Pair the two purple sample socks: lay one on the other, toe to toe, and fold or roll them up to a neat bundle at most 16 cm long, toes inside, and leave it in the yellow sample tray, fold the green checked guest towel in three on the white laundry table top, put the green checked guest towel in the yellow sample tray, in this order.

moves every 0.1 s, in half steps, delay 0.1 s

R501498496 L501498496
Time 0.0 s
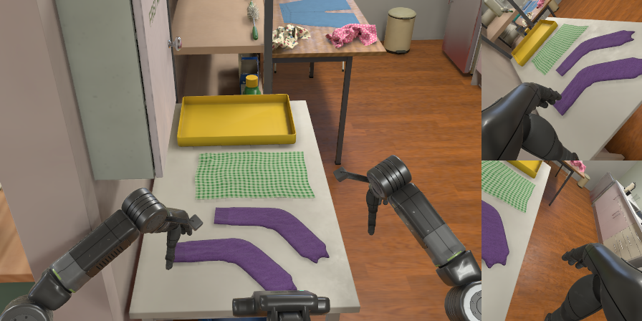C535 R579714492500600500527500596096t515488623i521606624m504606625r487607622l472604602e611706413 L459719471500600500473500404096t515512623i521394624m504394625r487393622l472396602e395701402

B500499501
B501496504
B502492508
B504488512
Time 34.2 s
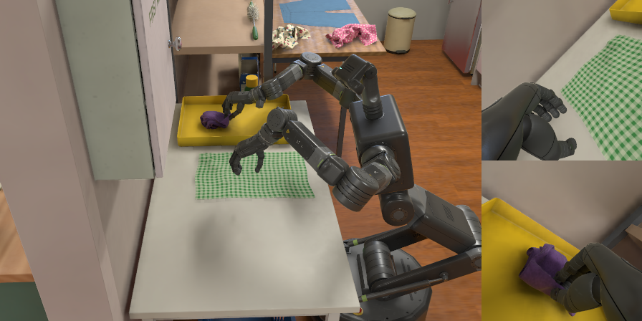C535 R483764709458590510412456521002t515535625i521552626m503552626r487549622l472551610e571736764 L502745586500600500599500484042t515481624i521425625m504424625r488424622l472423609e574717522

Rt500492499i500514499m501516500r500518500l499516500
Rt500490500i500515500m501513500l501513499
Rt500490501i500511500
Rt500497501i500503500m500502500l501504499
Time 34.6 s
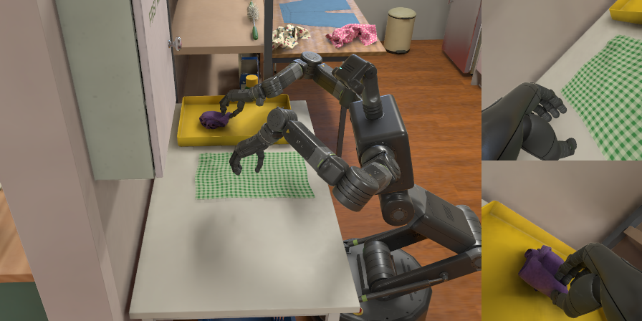C535 R483763709458590510412456521026t515527624i521568626m504567625r487567622l472568609e571736764 L502745586500600500599500484042t515481624i521425625m504424625r488424622l472423609e574717522

hold
Rt500501500l500501500 Lt500501500i500499500r500499500l500499500
R502488500t500495500i500505500m500505500r500506500l500506500 L510500502t500507500i500493500m500494500r500494500l500493500
R504472499t500489500i500511500m500511500r500511500l501510500 L521504507500498500500t500509500i500491500m500491500r500491500
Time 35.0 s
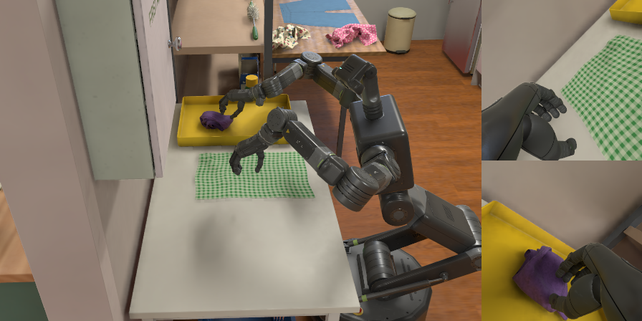C535 R483763709458590510412456521028t515526625i521569625m504569625r487568622l472571609e571735764 L503745587500600500599500484045t515483624i521423625m504423625r488422622l472420610e574717522

R510450494t500484500i500515500m500515500r500512500l501513500 L542512513500496500500
R516432487500498498500i500511500m500512500r500512499l500512500 L562520518500494500500l500496500
R528430472500494492500i500506500 L577528522500492500500
R539442450500488485500 L582532525500490500500
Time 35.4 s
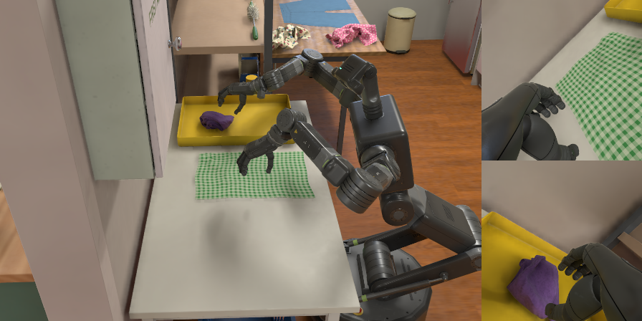C535 R486750705460591509411459519059t515510625i521584625m504584626r487584621l472587609e571730762 L515750590499600500599501489060t515490624i521416625m504416625r488415622l472413610e578717520

R549460430499484479500e486458474 L575538523500492500500
R554474419498482475500 L560546517500494500500e504514491
R557484413498482475500 L537546509500496500500
R560494410498482477500 L519540505
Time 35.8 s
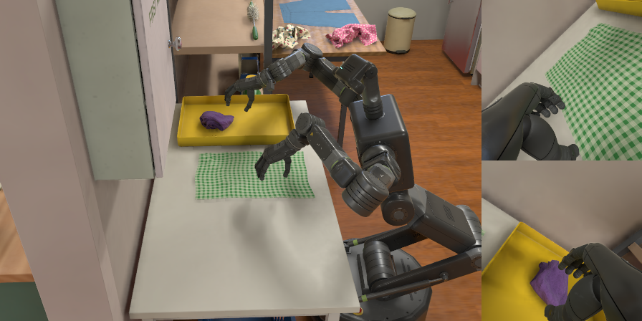C535 R496746690473596505404473509060t515510625i521584625m504585625r487585621l472587609e567722756 L525758593499600500600501493060t515490624i521416625m504416625r488415622l472413610e580719518

R562502410499484479500 L507524504
R561508412499486481500
R562514410498486483500 L502500500
R562518410498488485500 L502498500
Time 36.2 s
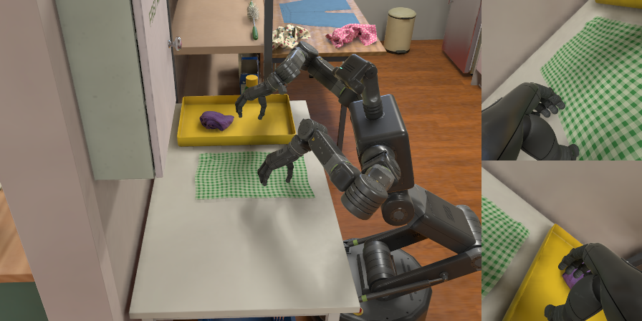C535 R510748670487599501401487498060t515510625i521584625m504585625r487585621l472587609e561718747 L526761593499600500600501493060t515490624i521416625m504416625r488415622l472413610e580720518

R564522409500488485500e469478443
R562522410500490485500
R555528421499490487500
R545538437499492489500
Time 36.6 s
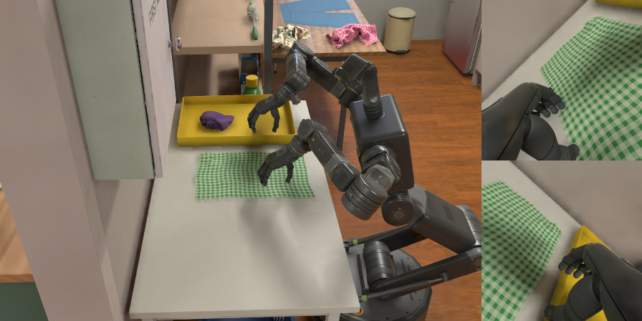C535 R522754652496600501400496491060t515510625i521584625m504585625r487585621l472587609e555714735 L526761593499600500600501493060t515490624i521416625m504416625r488415622l472413610e579720518

R531544460498494491500
R515540481
R508526494
hold
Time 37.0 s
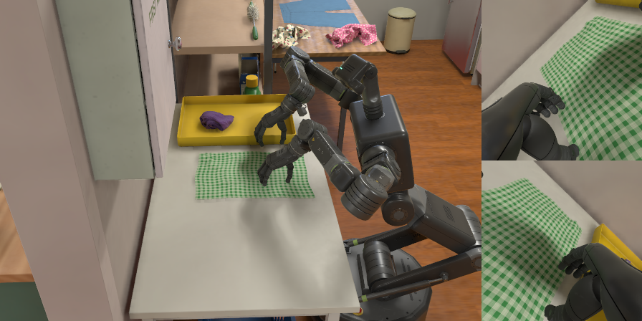C535 R525761648499600500401499489060t515510625i521584625m504585625r487585621l472587609e551717731 L526761593499600500600501493060t515490624i521416625m504416625r488415622l472413610e579720518

hold
R501500502t500502500m500499500r500499500l500499500 L502500500t500498500i500501500m500501500
R500514502t500506500i500495500m500495500r500495500l500494500 L504514501t500494500i500505500m500505500r500505500l500504500
R500532502500498500500 L505530503500498500500t500494500
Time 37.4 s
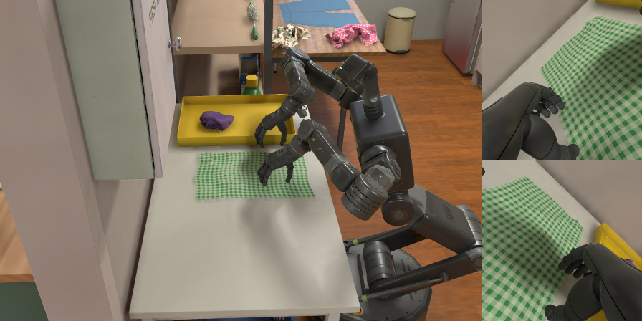C535 R525762648499600500401499489056t515512625i521583625m504583626r487583621l472584609e551717731 L526762593499600500600501493056t515488624i521417625m504417625r488416622l472414610e579721518

R502544500t500505500i500495500m500495500r500495500l500495500 L505542503t500495500i500505500m500505500r500505500l500503499
R502544500t500504500i500495500m500495500r500495500l500495500 L505544503t500496500i500505500m500505500r500505500l500503499
R502536500t500504500i500495500m500495500r500495500l500494500 L503536503t500497500i500505500m500505500r500505500l500504500
R501526502t500504500i500495500m500495500r500495500l500495500 L504524501500498500500t500497500i500505500m500505500r500505500l500506500
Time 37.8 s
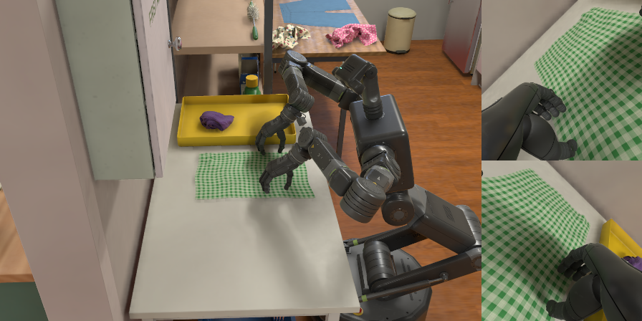C535 R524771648499600500401499488043t515518625i521576626m504576626r487576621l472577609e549722731 L526771594499600500600501494044t515483624i521424625m504424625r488423622l472419609e579723517

Rt500504500i500495500m500495500r500496500l500495500 L501512502t500497500i500505500m500505500r500505500l500506500
R503502503t500505500i500495500m500494500r500496500l500495500 Lt500496500i500505500m500505500r500505500l500505500
Rt500505500i500494500m500494500r500496500l500495500 Li500505500m500505500r500505500l500506500
Rt500505500i500494500m500494500r500496500l500495500 Lt500496500i500505500m500505500r500505500l500505500
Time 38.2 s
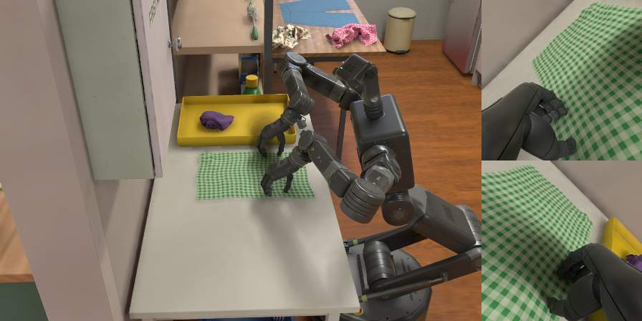C535 R525772648499600500401499488031t515522625i521568626m504569626r487570621l472570609e549722731 L527772594499600500600501495034t515480624i521431625m504431625r488430622l472428609e578723517

Rt500506500i500494500m500494500r500496500l500495500 L502502500t500496500i500505500m500505500r500506500l500505500
Rt500506500i500494500m500494500r500496500l500495500 Lt500495500i500505500m500505500r500506500l500505500
Rt500507500i500494500m500494500r500496500l500495500 Lt500495500i500505500m500505500r500506500l500505500
Rt500507500i500494500m500494500r500496500l500495500 Lt500495500i500505500m500505500r500506500l500505500
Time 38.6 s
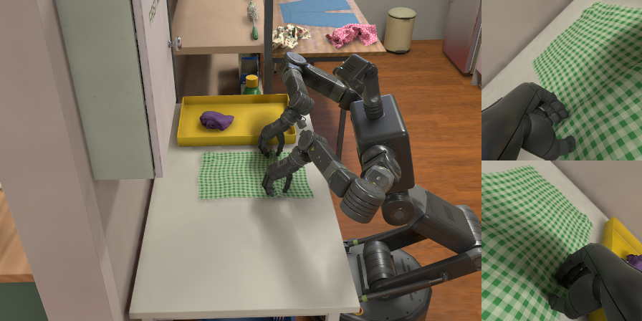C535 R525772648499600500401499488020t515527625i521562626m504562626r487566621l472564609e549722731 L527772594499600500600501495026t515477624i521437625m504436625r488437622l472433609e578723517

Rt500507500i500494500m500494500r500496500l500495500 Lt500495500i500505500m500505500r500506500l500505500
Rt500507500i500494500m500494500r500496500l500495500 Lt501494500i500505500m500505500r500506500l500505500
Rt500507499i500494499m500494499r500496500l501495500 Lt501494500i500505500m500505500r500506500l500505500
Rt500508499i500493499m500494499r500496500l501495500 Lt501494500i500505500m500505500r500506500l500505500
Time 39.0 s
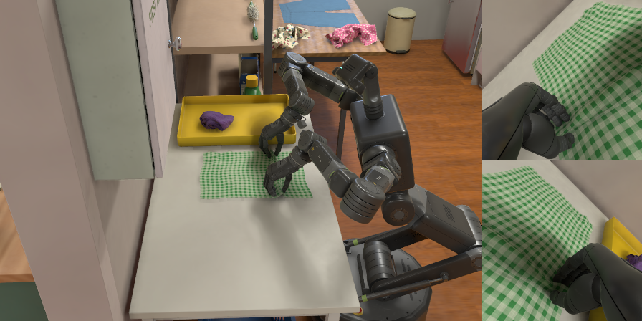C535 R525772648499600500401499488007t515533625i521556626m504554625r487560621l472557609e549722731 L527772594499600500600501495013t515471625i521443626m504443625r488445622l472441609e578723517

Rt500504499i500493499m500494500r500496500l500495500 Lt500494500i500506500m500505500r500506500l501505500
Ri500492499m500495500r500496500l500495500 Lt500494500i500506500m500505500r500506499l501505500
R501504502t501505499i500496499r500495500l500495500 Lt500493500i500506499m500505500r500505499l500505500
Rt502516495i499490496m500498498r500491500 L502502500t500493499i500506498m500506499l500505500
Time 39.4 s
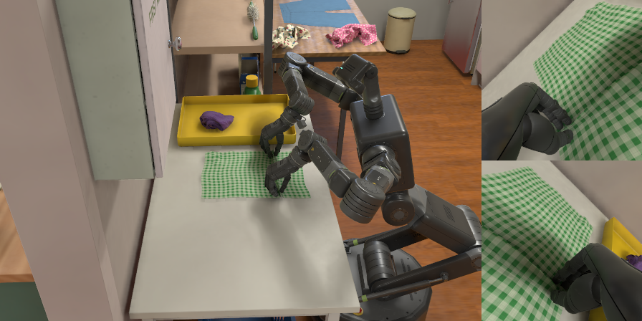C535 R524772648499600500401499488004t514532625i522554627m504549626r487554621l472550609e549722731 L527772594499600500600501495002t515467625i521450626m504449626r487452621l472447609e578723517

Rt503527491i498485494m501495497r500491500 Lm500506500l500505500
Rt505535486i497481492m501493496l500499500 Lt501486496i499507498m500503499
Lt502476491i498512495m501504497
Lt503468486i498517492m501506495
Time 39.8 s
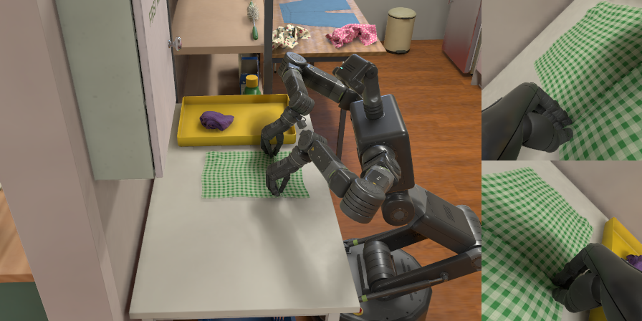C535 R525772648499600500401499488000t513536625i524549625m504551626r487547621l472549609e549722731 L527772594499600500600501495000t515463625i521451625m504452625r488453621l472451609e578723517

Rm500490495
Rt505532486
hold
R501502504 L502500500
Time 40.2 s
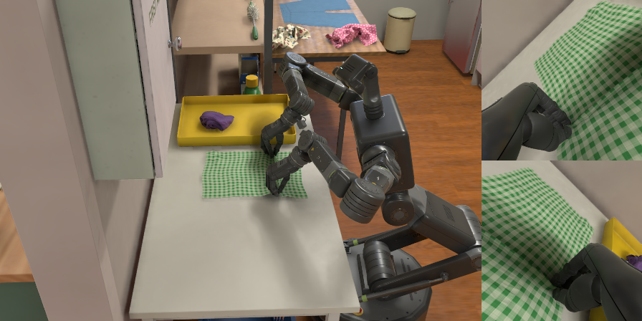C535 R525772648499600500401499488000t512536625i525548625m502551626r487547621l472549609e549722731 L527772594499600500600501495000t515462624i520450625m504451624r488453621l472451609e578723517

R501492504 L500490500
R499478504 L500476500
R499450504500500502500 L498448500e506488501
R499426504 L500426500e507482504
R499408504e521454499 L498408500e506474508
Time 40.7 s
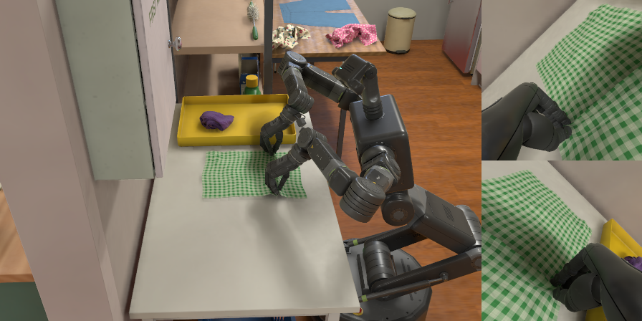C535 R524766648499600500401499488000t512537625i524547625m502551626r487547621l472549609e550719731 L526766594499600500600501495000t515462624i519450625m504451625r488453621l472451609e579721518

R495398503 L496398501e505466512
R493386502 L494388500e504460517
R495382503 L494382500500502500500
R495376503 L492376500
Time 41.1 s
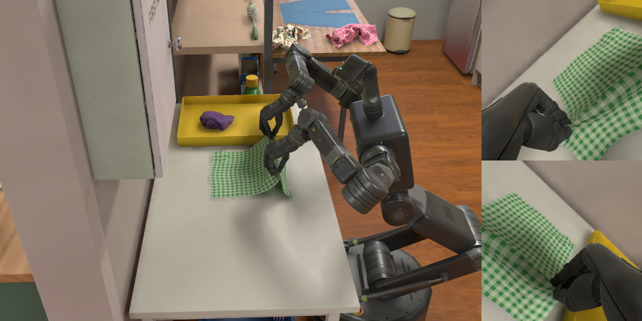C535 R523746648498600500401498488000t512537625i524547625m502551626r487547621l472549609e555709729 L525746594499600500600501495000t515462624i519450625m504451625r488453621l472451609e580713521

R495376503 L492374500
R495374505500502498500 L494374500e495452536
R495374505 L494374500498502500500e492452539
R495378503 L494380499499502498500e494452542
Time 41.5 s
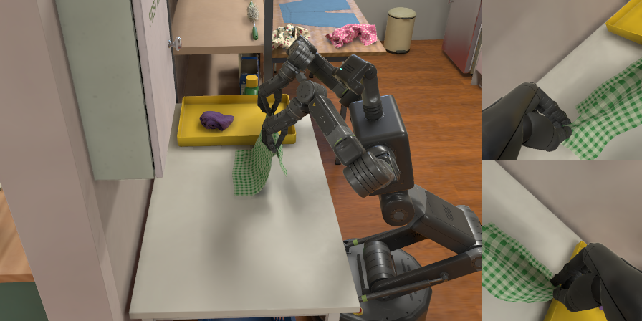C535 R521718648500600500401500489000t512537625i524547625m502551626r487547621l472549609e559700723 L522718594499600500600501494000t515462624i519450625m504451625r488453621l472451609e580703528

R495388503 L494386499e497450545
R497412505 L496410499e497462538
R499436506500500500500 L498436501
R501466504 L498466500
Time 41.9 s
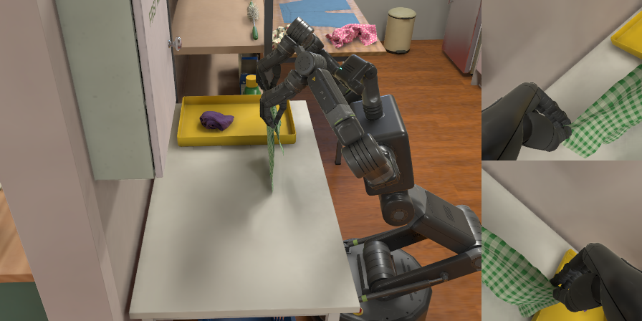C535 R520702648500600500401500489000t512537625i524548625m502551626r487547621l472549609e563693716 L521702593500600500600500493000t515462624i519450625m504451625r488453621l472451609e579696535

R501484504
hold
hold
hold
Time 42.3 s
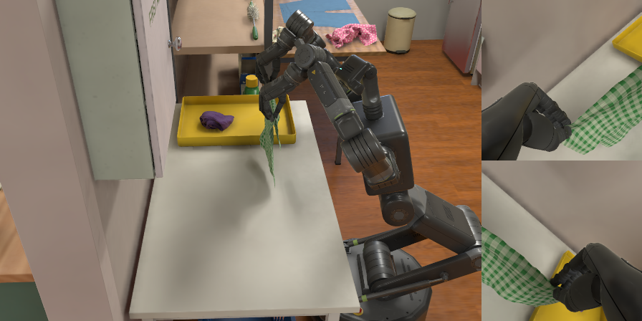C535 R520699648500600500401500489000t512537625i525548625m502551626r487547621l472549609e564692715 L521699593500600500600500493000t515462624i519450625m504451625r488453621l472451609e579695536

hold
hold
R495506505 L494506500
R483514504 L484514500
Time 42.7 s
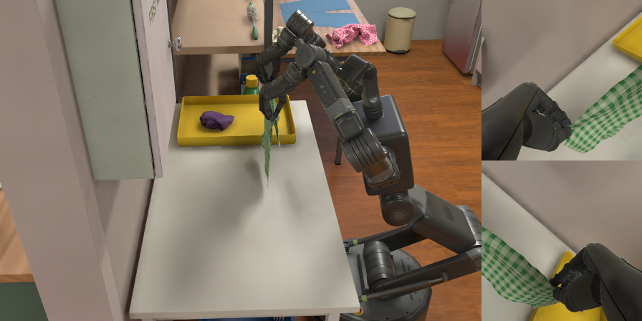C535 R520699648500600500401500489000t512537625i525548625m502551626r487547621l472549609e563692715 L521699593500600500600500493000t515462624i519450625m504451625r488453621l472451609e579695536

R466530504 L468530498
R454542503 L453542498
R444554502 L445554498
R439558503 L443558498
